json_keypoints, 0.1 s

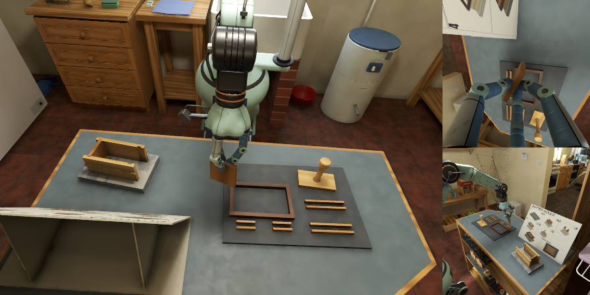R 554 12 185, 24 -1 -97, -89 41 -22, 5, tips 0 -16 147, 6 5 146, -5 5 147. Base. Camera 944 25 655, -68 -4 -73, -9 100 3
{"arm": {"points": [525.2, 12.9, 301.8, 564.6, 7.3, 188.0, 542.9, 17.3, 182.6], "thumb": [0.0, -15.7, 146.9], "index": [6.2, 5.1, 146.4], "middle": [-4.6, 5.3, 147.2]}, "base": [0.0, 0.0, 0.000]}

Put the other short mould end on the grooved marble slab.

{"arm": {"points": [515.7, -46.7, 302.2, 543.9, -57.6, 185.6, 529.1, -44.0, 182.6], "thumb": [0.0, -1.2, 139.9], "index": [-8.9, -4.9, 135.6], "middle": [12.2, -6.8, 134.8]}, "base": [-0.2, 0.2, 0.000]}
